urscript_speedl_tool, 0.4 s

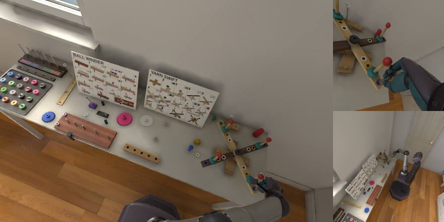R 567 910 117, 3 100 1, 73 -3 68, 4, tips 15 36 124, 24 53 126, 6 56 125, -10 42 58, -22 41 53. Base. Camera 1058, 9 86 50, 100 -10 0

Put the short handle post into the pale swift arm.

speedl(in_tool([0.002, -0.001, 0.028, -0.02, -0.01, 0.01]), a=5)
rq_move(255)
set_thumb([0.000, 0.000, 0.000])
set_index([0.000, 0.000, 0.000])
set_middle([0.000, 0.000, 0.000])
set_ring([0.000, 0.000, 0.000])
set_little([0.000, 0.000, 0.000])
set_base([0.000, 0.000, 0.000])
